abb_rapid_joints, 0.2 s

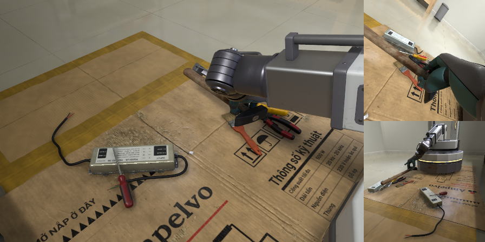R joints -4 73 83 -41 -79 111, 610 -84 154, 9 -5 -99, -8 -100 5, 18, tips 22 45 119, 22 81 124, 2 74 129, -16 146 87, -37 119 84. Torso joints 10. Camera 325 434 655, 51 -53 -68, -72 -69 0
MoveAbsJ [-4.1,73.1,83.4,-40.8,-78.7,110.9], vmax, fine, tool0;
g_MoveTo 17.7;
Set_thumb [22.1,45.0,118.6];
Set_index [21.9,81.3,123.7];
Set_middle [2.2,74.1,129.4];
Set_ring [-15.9,145.8,86.9];
Set_little [-37.4,118.8,83.6];
Set_torso [10.2];

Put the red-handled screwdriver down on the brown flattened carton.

MoveAbsJ [-8.0,73.7,117.1,-41.9,-82.2,114.2], vmax, fine, tool0;
g_MoveTo 2.7;
Set_thumb [23.9,78.2,93.1];
Set_index [21.6,63.0,122.6];
Set_middle [3.6,58.7,126.2];
Set_ring [-15.8,145.5,86.5];
Set_little [-37.3,118.6,83.3];
